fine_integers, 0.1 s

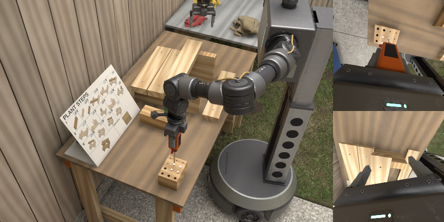R 430 -288 313, 0 0 -100, -97 -22 0, 106. L 451 513 242, 0 1 -100, -25 -97 0, 42. Base. Camera 319 1454 1338, 13 -70 -70, -98 -17 0
42999,-28835,31276,-24553,19583,-27,10566,45093,51266,24178,-31108,4006,84,4174,0,0,0

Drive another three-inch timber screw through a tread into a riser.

42995,-28894,31256,-24549,19580,-19,10566,45145,51065,23356,-31103,4004,85,2572,12,0,1
